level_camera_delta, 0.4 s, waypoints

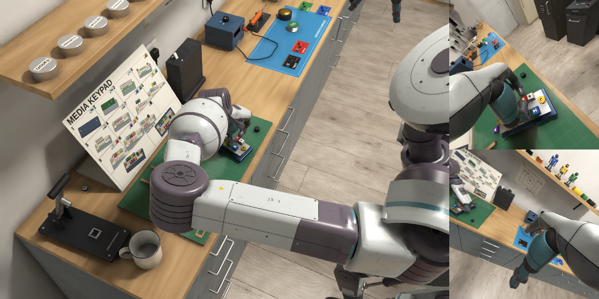R 485 692 1161, 0 100 0, -86 0 51, 119, tips 21 -14 152, 30 130 154, 6 130 155. L 51 1048 931, -6 100 -7, -59 -9 -80, 3, tips 24 -40 133, 27 -72 136, 9 -54 81. Camera 1097, 1 77 64, 100 -1 0

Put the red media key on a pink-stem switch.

R500500500t500500500i500500500 L500500500500500500501t500501500i500499500m500501500
